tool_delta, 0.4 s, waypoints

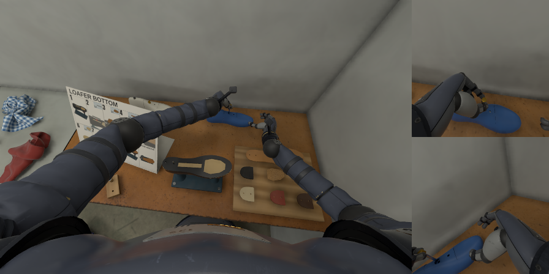R 247 656 486, -46 53 71, 84 0 54, 60, tips 15 9 124, 24 85 126, 7 85 125, -10 40 66, -21 39 60. L 113 624 552, 61 77 18, 30 -1 -95, 3, tips 16 -32 125, 17 -56 126, 6 -44 67, -10 -41 60, -22 -40 54. Base. Camera 745, 0 86 51, 100 0 0

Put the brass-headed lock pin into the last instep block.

R500500500t500500500i500500500m500500500r500500500l500500500 L498500503500500500497t501493498i501508498m500500500r500500499l501500500 B500500500
